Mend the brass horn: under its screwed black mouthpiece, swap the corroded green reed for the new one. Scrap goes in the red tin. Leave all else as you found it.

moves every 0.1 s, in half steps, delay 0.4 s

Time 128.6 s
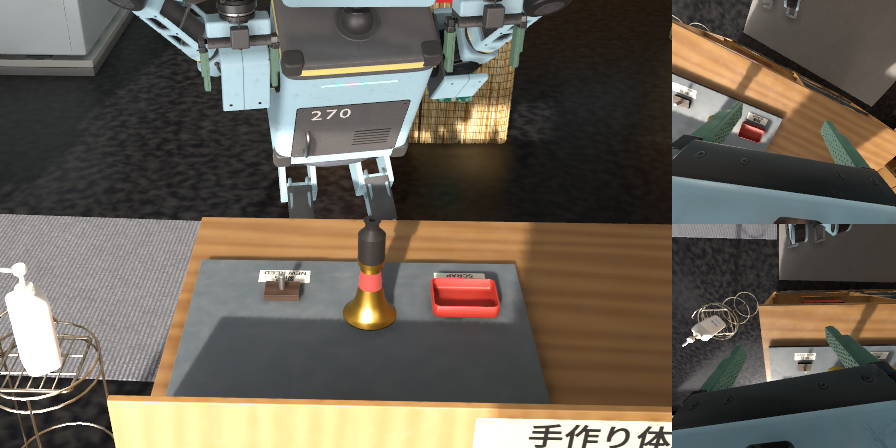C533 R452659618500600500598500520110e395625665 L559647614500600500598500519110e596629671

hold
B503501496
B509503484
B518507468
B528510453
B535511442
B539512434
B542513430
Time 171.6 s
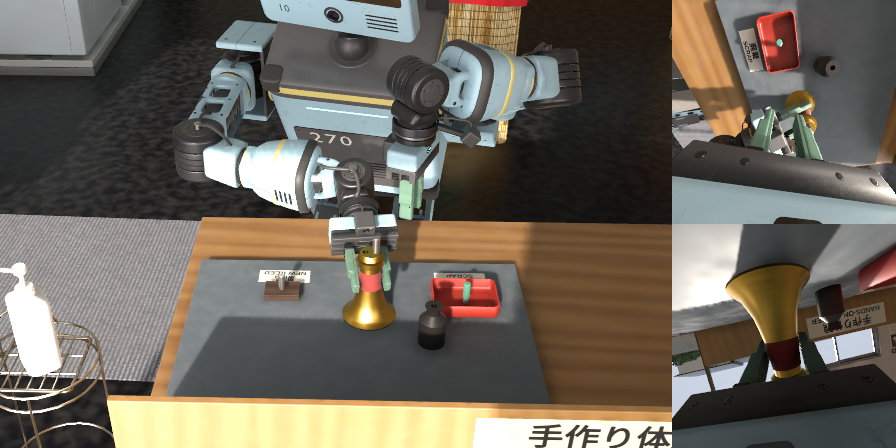C533 R511707531511534407599500512040e432688610 L522680546500600500457500410027e583643590

L401526507499508502500
L407538507499506502500
L417556507500506500500
L431572505500506500500
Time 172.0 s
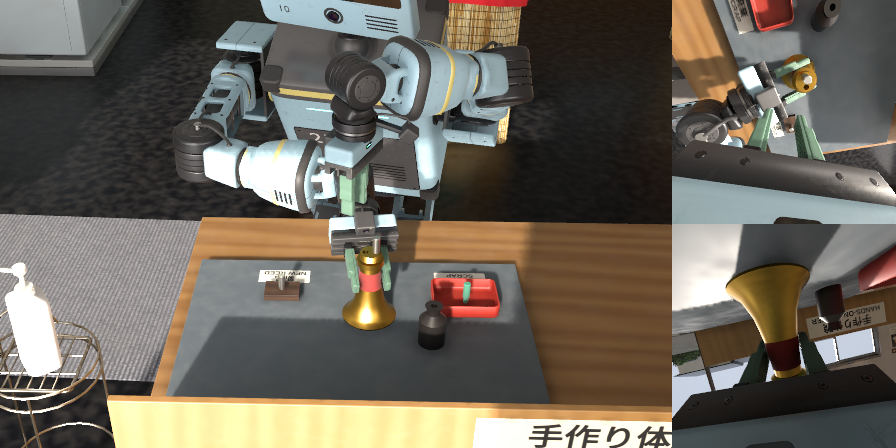C533 R511707531511534407599500512040e432688610 L500680548500600501453501412031e562642589

L452586504500504500503
L472592501499502502500
L487582500499502502500
L497562500
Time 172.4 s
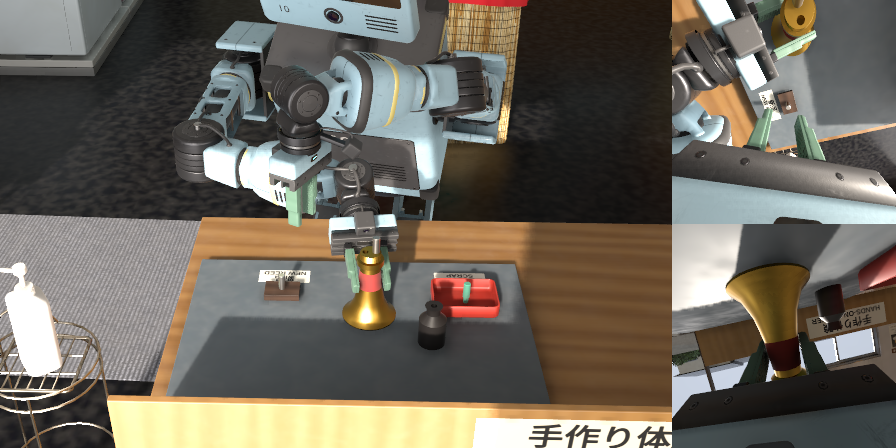C533 R511707531511534407599500512040e432688610 L480688550500600500449500414032e544648590

L501534498
hold
L500500500
hold
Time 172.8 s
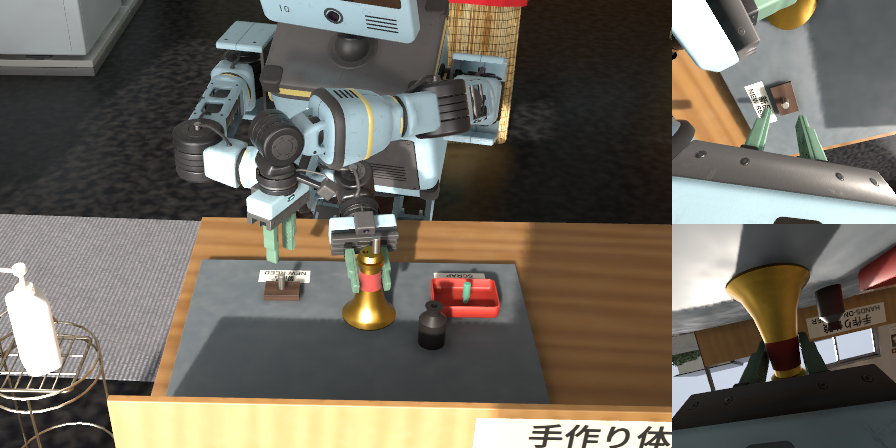C533 R511707531511534407599500512040e432688610 L472706550500600500446500416035e540657588

hold
hold
L498520499500500500494
L495540496500500500489
L498550496
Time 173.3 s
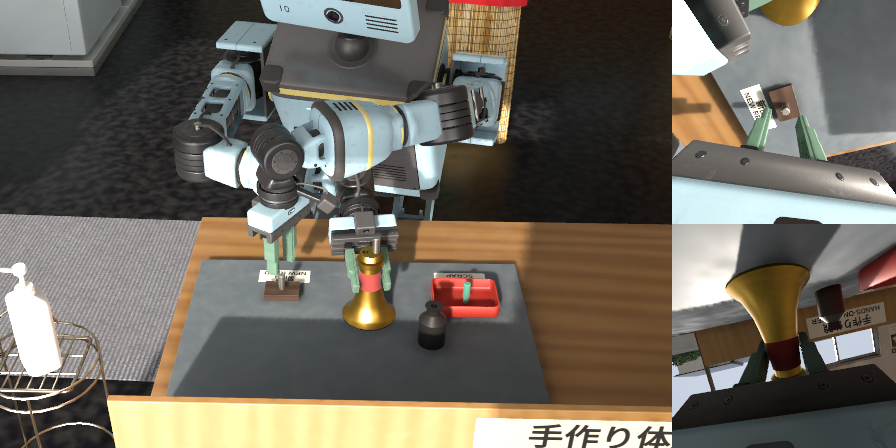C533 R511707531511534407599500512040e432688610 L472711550500600500446500416035e541658587

L500544497
L501526498
hold
hold
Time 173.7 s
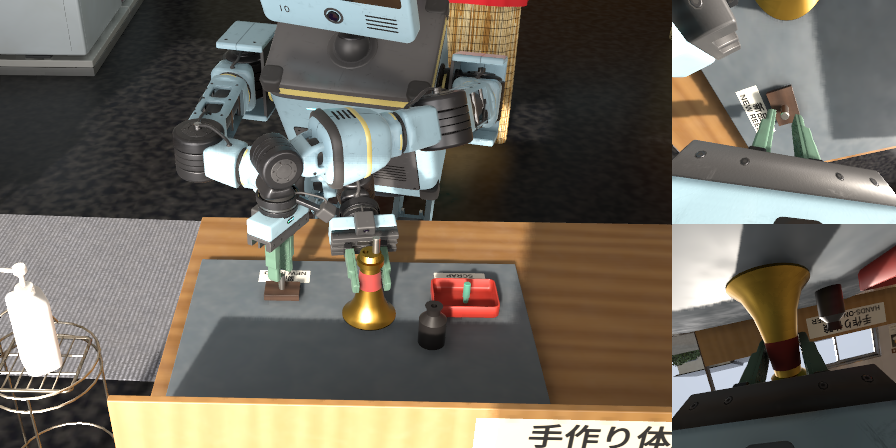C533 R511707531511534407599500512040e432688610 L472716550500600500446500416024e541660586

L500500500500500500476
hold
hold
hold
hold
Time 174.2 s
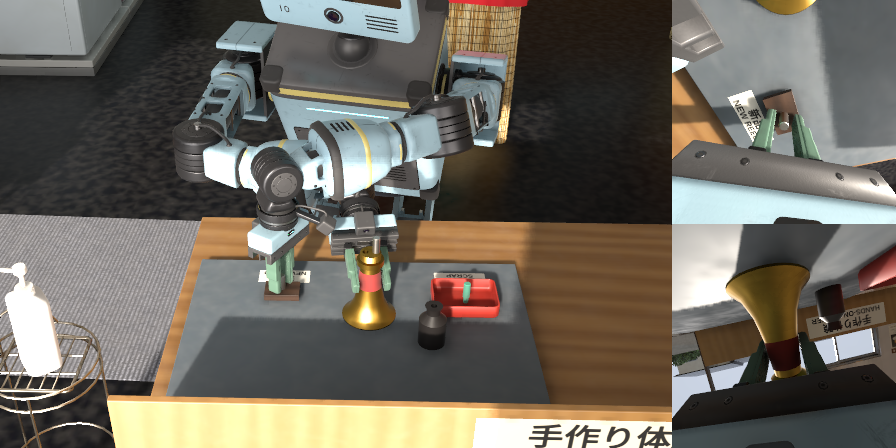C533 R511707531511534407599500512040e432688610 L472721550500600500446500416024e541663585

hold
L498480499
L498456499
L500428500
L501410498
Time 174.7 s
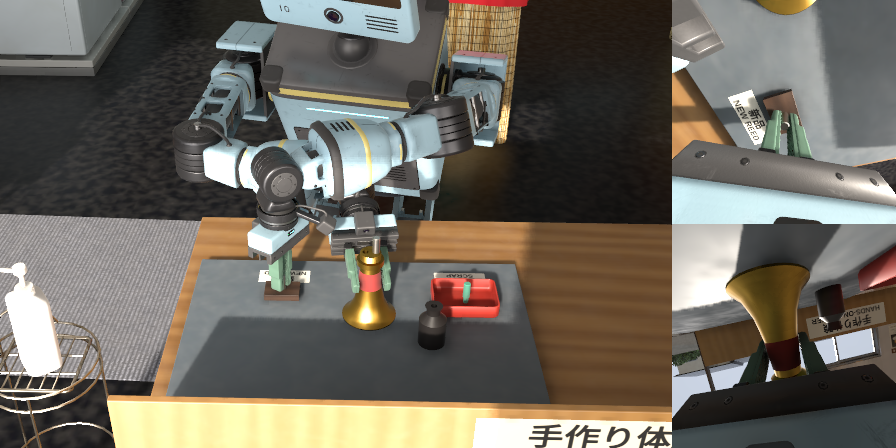C533 R511707531511534407599500512040e432688610 L472721550500600500446500416010e541663585

L505400496500498500500
L512398494501492498500
L529402489501482498500
L543410483500472500500
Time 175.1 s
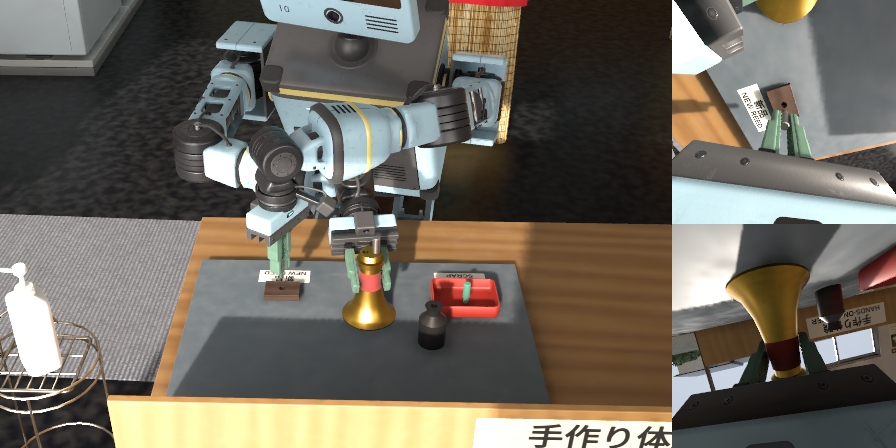C533 R511707531511534407599500512040e432688610 L472709550500600500446500416010e540659587

L565430474500466500500
L581454469500464500500e555468497
L592480465500466500500
L595498464500468500500
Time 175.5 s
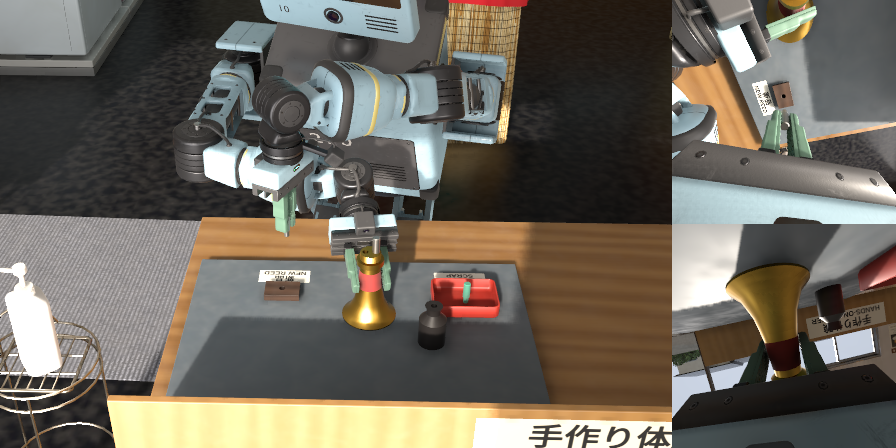C533 R511707531512534407599500512040e432688610 L478685548500600500457500410010e539649592

L588518467501468498500
L575530471501470498500
L545536484500482500500
L516534495500492500500
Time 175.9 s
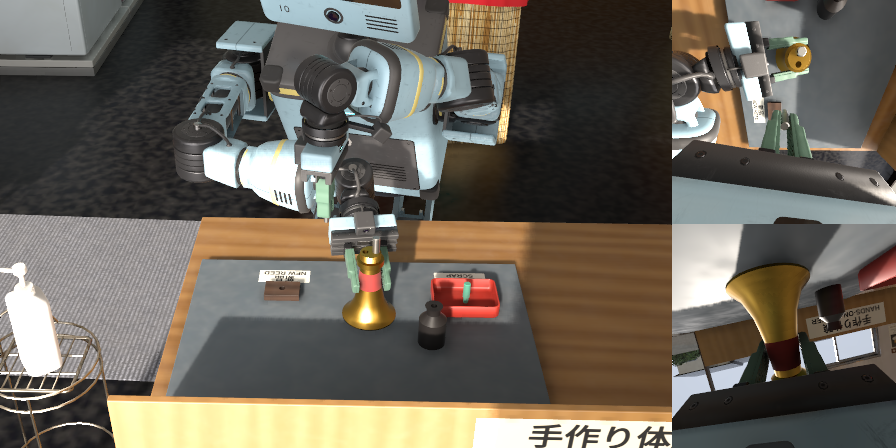C533 R511707531512534407599500512040e432688610 L494679541500600500479500402010e549644591

L500522500
hold
hold
hold
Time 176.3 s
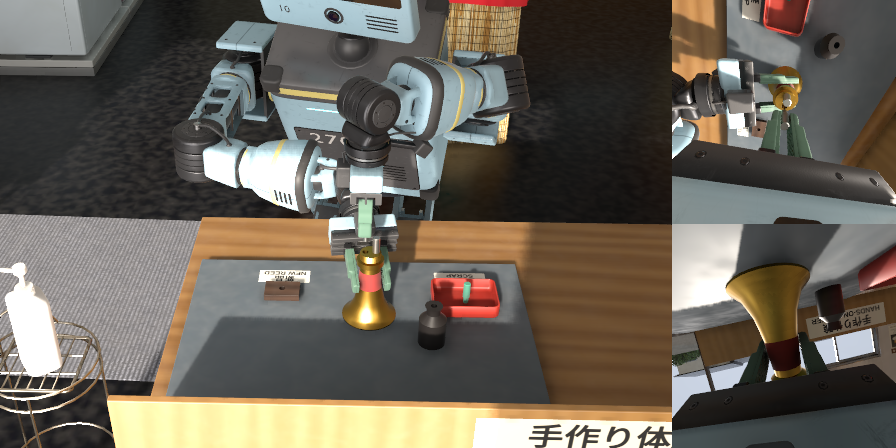C533 R511707531512534407599500512040e432688610 L507685537500600500497500400010e563645588

hold
L501500498
L502502497
L502504497
L501508498
L500510500
L500512500
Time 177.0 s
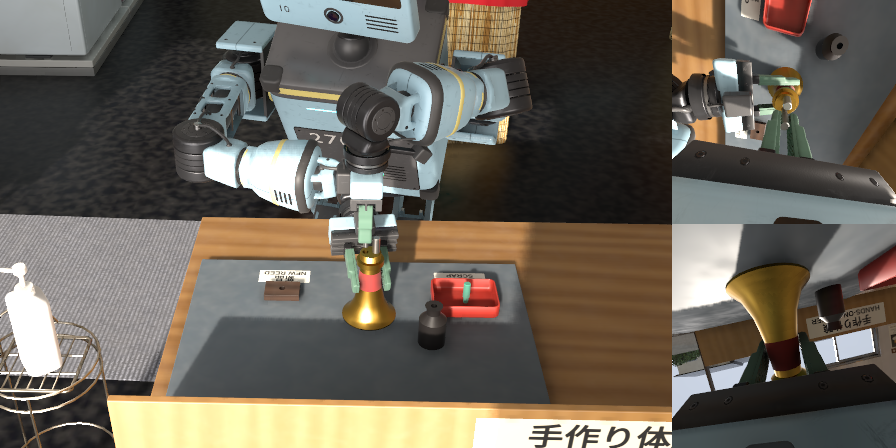C533 R511707531512534407599500512040e432688610 L507687537500600500497500400010e564646587

L500512500
L500510500
L500512497
L500516497
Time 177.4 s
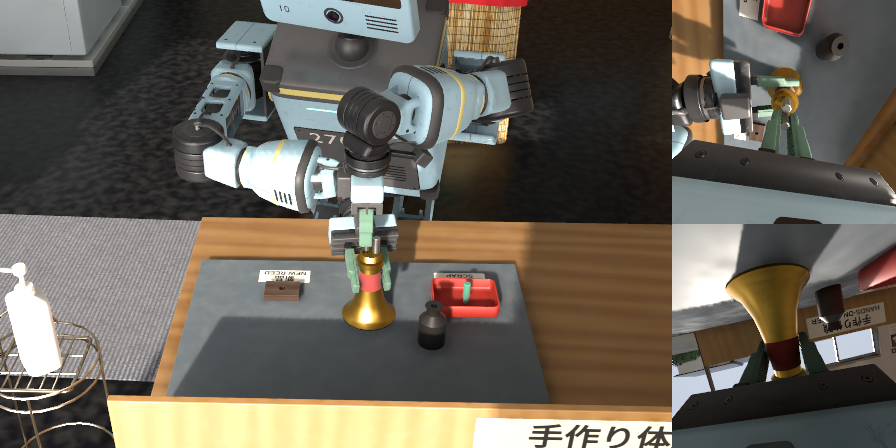C533 R511707531512534407599500512040e432688610 L507689536500600500497500400010e564647587

R501502498 L501500498500500500500
hold
hold
hold
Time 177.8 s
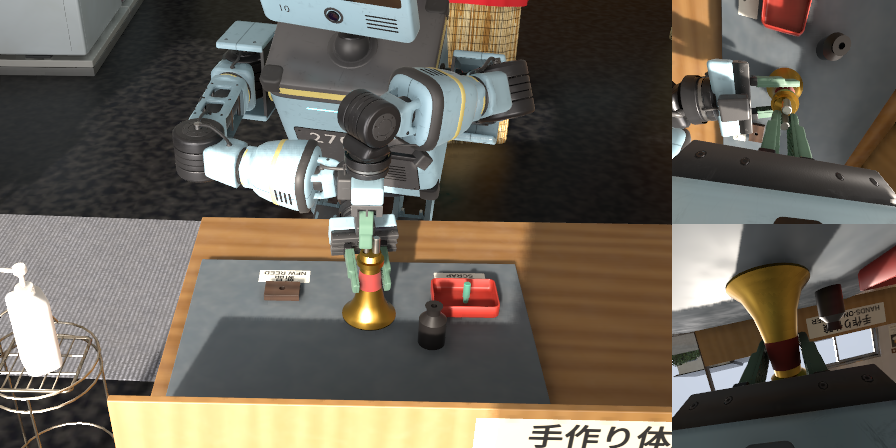C533 R511707531512534407599500512040e432688610 L507689536500600500497500400010e565647586

hold
hold
R500502500 L500504500
L500506500
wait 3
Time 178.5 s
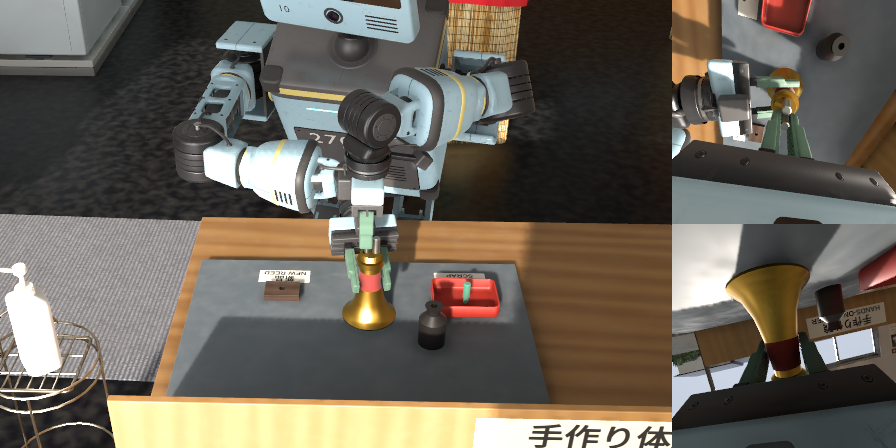C533 R511707531511534407599500512040e432688610 L507689536500600500497500400010e565647586

L498504499
L498502499
hold
L500500500
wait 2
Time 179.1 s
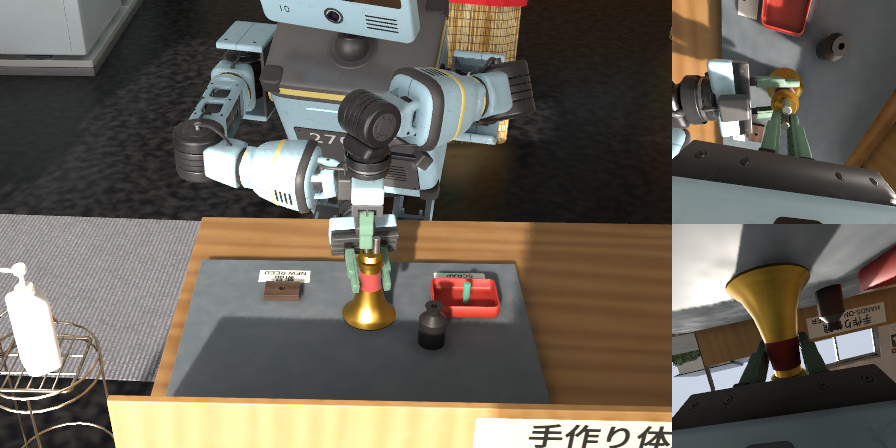C533 R511707531511534407599500512040e432688610 L507689536500600500497500400010e565647586

hold
L500502500
L500504500
L500506500
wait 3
L498506499
L499506502
L502504501
hold
L502506497
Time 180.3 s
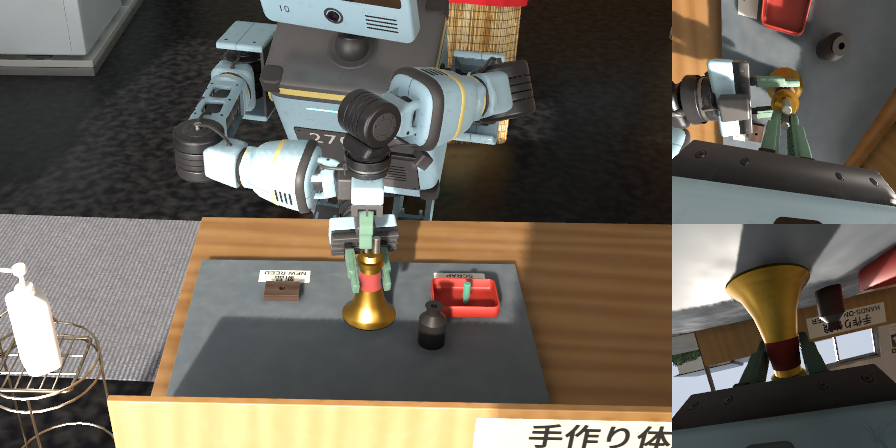C533 R511707531511534407599500512040e432688610 L507689536500600500497500400010e565647586

L501506496
hold
L498506496
L495504496
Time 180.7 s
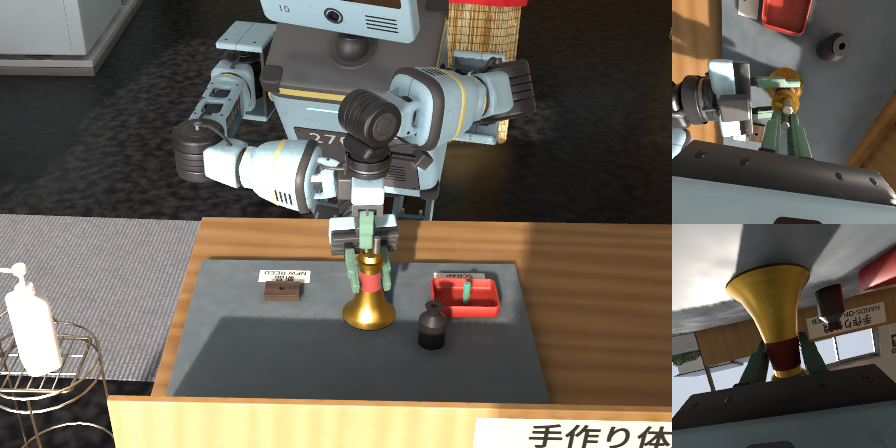C533 R511707531511534407599500512040e432688610 L507689537500600500497500400010e566647586

hold
L497506500
L499506502
L499504504
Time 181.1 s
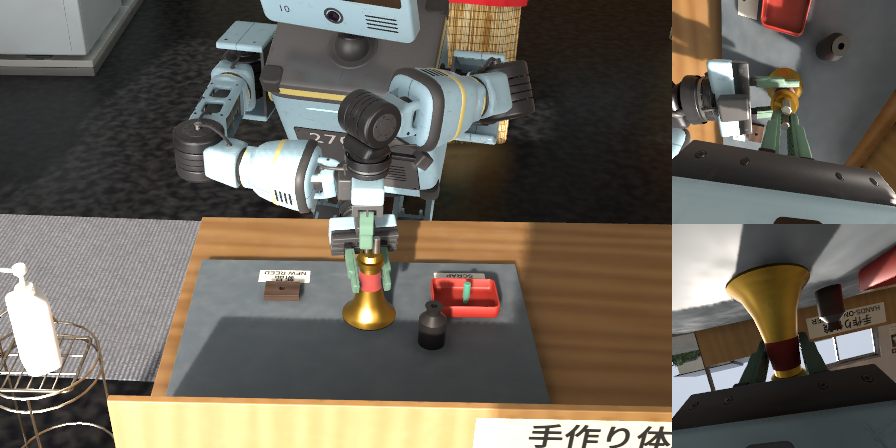C533 R511707531511534407599500512040e432688610 L507689536500600500497500400010e565647586

L500502500
L500500497
L498504499
hold
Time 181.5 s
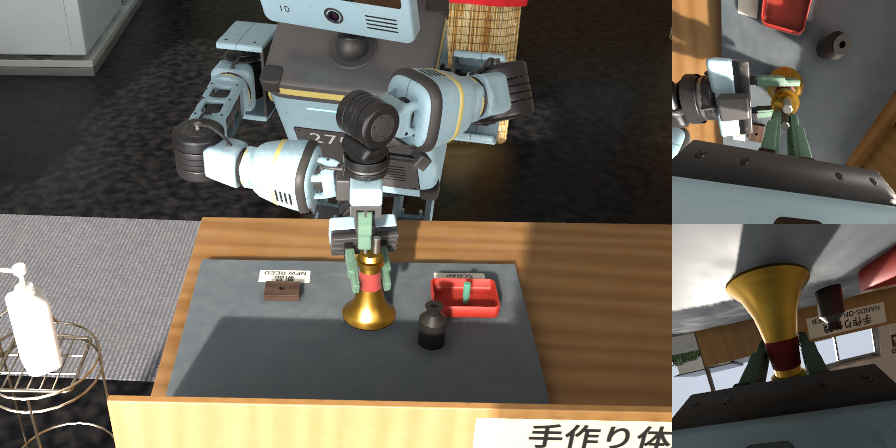C533 R511707531511534407599500512040e432688610 L507690536500600500497500400010e565647586

L501504498
L501506498
L500506500
L500504500
